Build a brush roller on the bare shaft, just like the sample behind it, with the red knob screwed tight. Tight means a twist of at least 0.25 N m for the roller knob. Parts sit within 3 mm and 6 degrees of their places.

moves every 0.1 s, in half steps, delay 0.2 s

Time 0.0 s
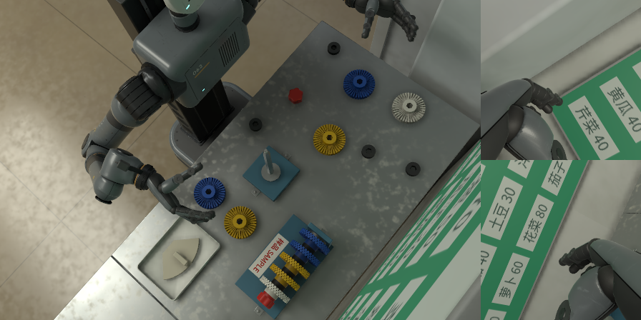C572 R444787319599495516517534407096t517487622i529606624m506607625r482607621e350850372 L560786419506489401400496494096t517513622i529394624m506393625r482393621e492847521

hold
B496500496
B484500487
B469501473
R488496508 B456502460
L489494505 B447502453
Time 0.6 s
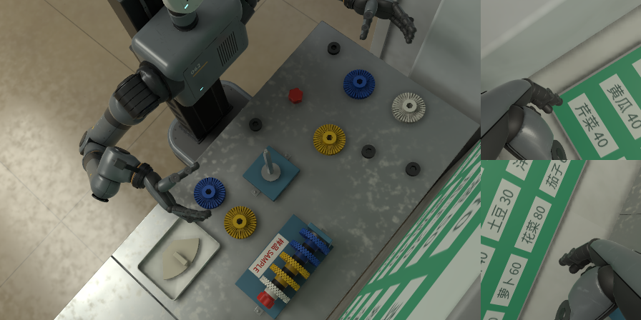C572 R436788322599495512513534407096t517487622i529606624m506607625r482607621e343850379 L556787418503489401400495498096t517513622i529394623m506393625r482393621e490847523

B442503451
B443503452
B447502456
R501500499 B457501466
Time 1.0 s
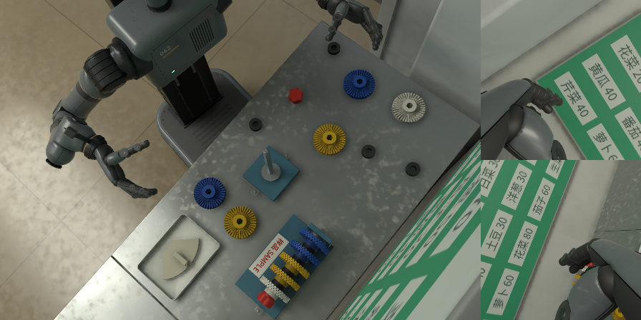C572 R396787342600495496498534406096t517487622i529606623m506607625r482607621e317850409 L530786416486488402401496515096t517513622i529394623m506393625r482393621e485847528

B469501476
B485500487
L508504494
R509502492 L508504494
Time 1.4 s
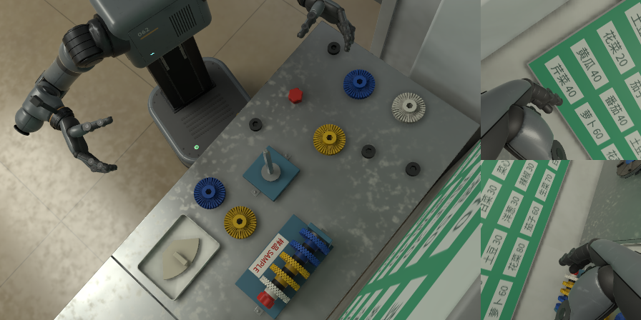C572 R381787352599495489492534406096t517487622i529606624m506607625r482607621e305850427 L520785418480488403402496521096t517513622i529394623m506393625r482393621e482847533

hold
hold
hold
hold
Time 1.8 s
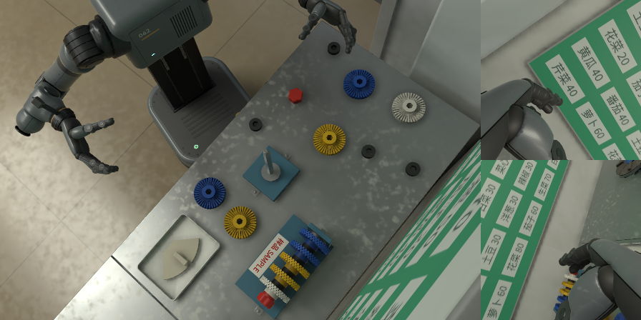C572 R383787351599495490492534406096t517487622i529606623m506607625r482607621e305850426 L521786417480489403402496520096t517513622i529394623m506393625r482393621e482847533

hold
hold
hold
hold
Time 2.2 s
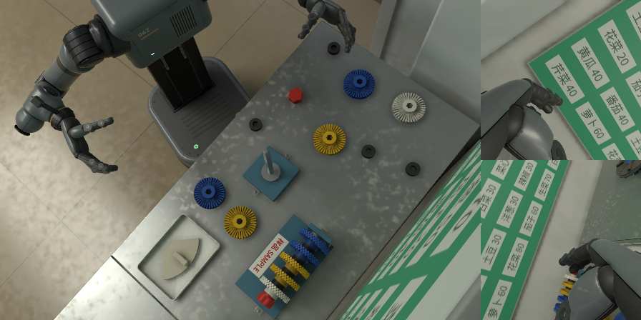C572 R383787351599495490492534406096t517487622i529606623m506607625r482607621e305850427 L521786417480489403402496520096t517513622i529394623m506393625r482393621e482847533

Lm500503500
Lm500519498r501513502
Lm500547484r504545493
Li500501500m500556461r505560469
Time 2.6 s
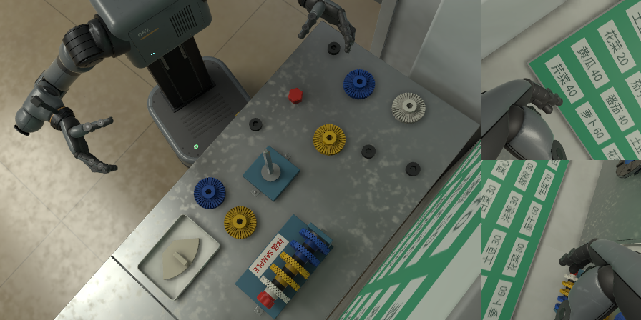C572 R383787351599495490492534406096t517487622i529606624m506607625r482607621e305850427 L521786417480489403402496520096t517513622i529394623m506399624r482396622e482847533

Lm500540455r503548451
Lm500516468r501522455
hold
Lm500501496
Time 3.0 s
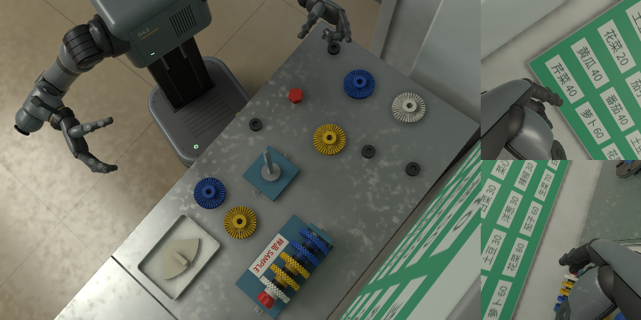C572 R383787351599495490492534406096t517487622i529606624m506607625r482607621e305850427 L521786417480489403402496520071t517513622i529395624m506456579r487459576e482847533

Lt500499500i500503501r500500497
L506514505504498501500t500494502i499512502m500500499
L512534511513496501500t500488502i498516501
L521556518520492501500t500486501i499513500
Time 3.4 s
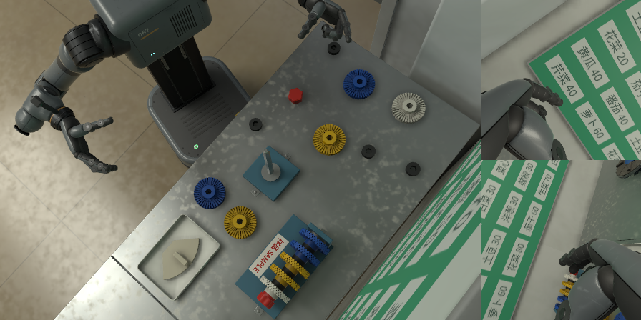C572 R383787351599495490492534406096t517487622i529606623m506607625r482607621e305850427 L521787418481490402402495520067t517512622i529399625m506456575r487460567e481847534

L529576525526488501500t500489500i499510500
L533586529530488502500t500491499
L533590529533488502500t500499500i500503500
L534590527533488502500t500490500i499512499m500500498r500500498
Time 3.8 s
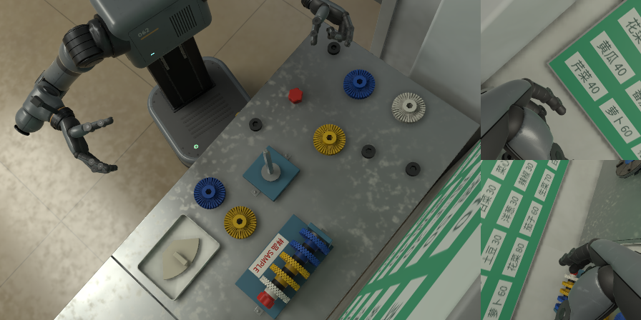C572 R383787351599495490492534406096t517487622i529606623m506607625r482607621e305850427 L527803423488507401401491511044t517496624i527415625m506456575r487460567e475844541

L534590527531486504500t500496500i500502500m500499500r500500499
L534588527531486504500t500491500i499507500m500500499
L534588527533488502500t499500500i501495500m500500501r500500501
L534588527533488502500t500501500
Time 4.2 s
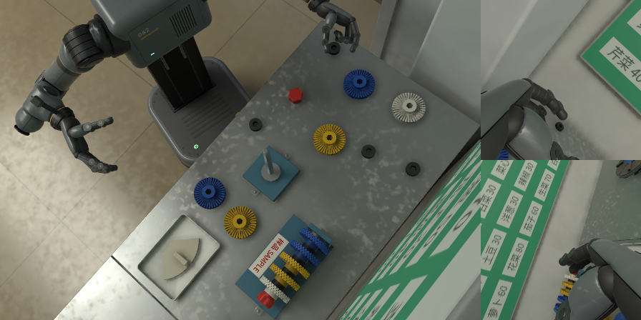C572 R383787351599495490492534406096t517487622i529606623m506607625r482607621e305850427 L536826429498533406401488498033t517488624i526422625m506456574r487460566e471840546

L533590526531488504500
L536590526531486501500
L534588525531486501500
L534588525531486504500
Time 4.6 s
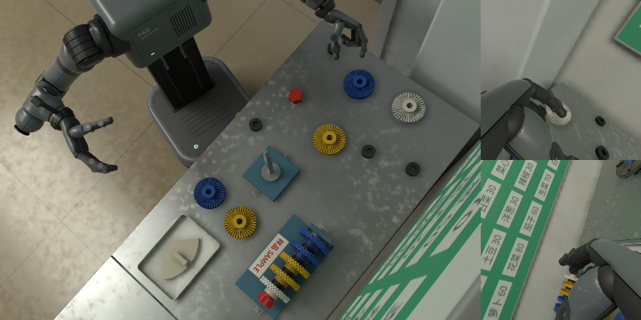C572 R383787351599495490492534406096t517487622i529606624m506607625r482607621e305850427 L543844435505552414402488487037t517490624i527417625m506456575r487460567e471838547

L534586525531488504500
L530574521527490502500
L521556516520492501500e511508488
L511530509511494499500
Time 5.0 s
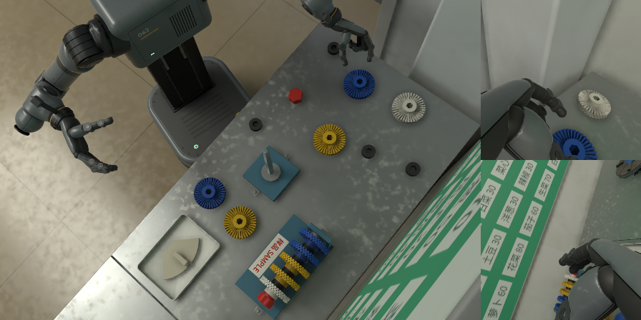C572 R383787351599495490492534406096t517487622i529606623m506607625r482607621e305850427 L551864441511570430404490475037t517490624i527417625m506456575r487460567e475838546

hold
L500500500
hold
hold
